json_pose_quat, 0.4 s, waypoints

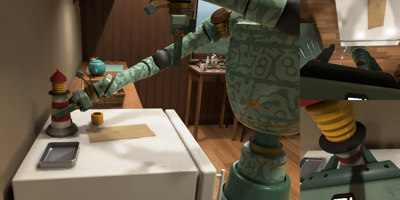R 711 -430 83, 88 -25 -42, -27 -96 1, 65. L 475 -65 312, -1 0 -100, -67 -74 1, 90. Base. Camera 983 482 421, -58 -76 -30, -80 60 4
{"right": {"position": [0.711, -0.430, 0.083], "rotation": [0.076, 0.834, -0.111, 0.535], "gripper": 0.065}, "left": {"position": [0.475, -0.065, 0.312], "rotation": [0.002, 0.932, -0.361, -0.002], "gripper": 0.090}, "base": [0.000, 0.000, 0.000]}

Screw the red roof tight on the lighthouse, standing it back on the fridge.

{"right": {"position": [0.708, -0.428, 0.080], "rotation": [0.076, 0.834, -0.107, 0.535], "gripper": 0.083}}
